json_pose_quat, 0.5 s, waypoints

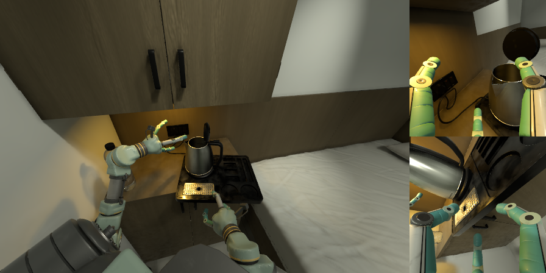R 404 190 42, 60 68 -42, -28 -31 -91, 77, tips 0 -47 147, 40 23 147, -40 23 147. L 488 475 244, 98 -15 -9, -11 -94 32, 142, tips 0 82 147, 71 -41 147, -71 -41 147. Camera 100 50 608, 71 45 -55, 53 -85 0
{"right": {"position": [0.404, 0.190, 0.042], "rotation": [0.505, -0.787, 0.300, -0.189], "gripper": 0.077, "thumb": [0.000, -0.047, 0.147], "index": [0.040, 0.023, 0.147], "middle": [-0.040, 0.023, 0.147]}, "left": {"position": [0.488, 0.475, 0.244], "rotation": [0.160, 0.735, 0.065, 0.655], "gripper": 0.142, "thumb": [0.000, 0.082, 0.147], "index": [0.071, -0.041, 0.147], "middle": [-0.071, -0.041, 0.147]}}

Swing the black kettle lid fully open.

{"right": {"position": [0.404, 0.190, 0.039], "rotation": [0.502, -0.789, 0.299, -0.189], "gripper": 0.078, "index": [0.041, 0.023, 0.146], "middle": [-0.041, 0.023, 0.147]}}
